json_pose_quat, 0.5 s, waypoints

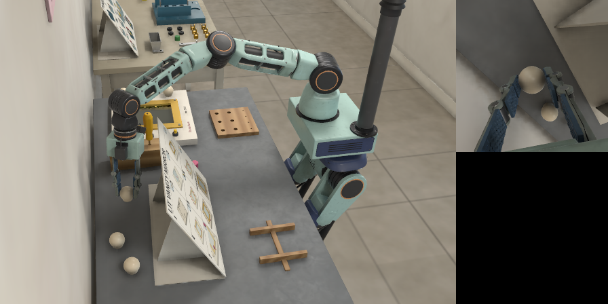R 695 188 87, 6 14 -99, -93 36 -1, 42. Base. Camera 681 1396 1109, -19 -78 -59, -98 21 3
{"arm": {"position": [0.695, 0.188, 0.087], "rotation": [0.065, -0.565, 0.821, 0.041], "gripper": 0.042}, "base": [0.000, 0.000, 0.000]}

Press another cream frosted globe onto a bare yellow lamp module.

{"arm": {"position": [0.690, 0.170, 0.232], "rotation": [0.065, -0.490, 0.868, 0.038], "gripper": 0.032}}
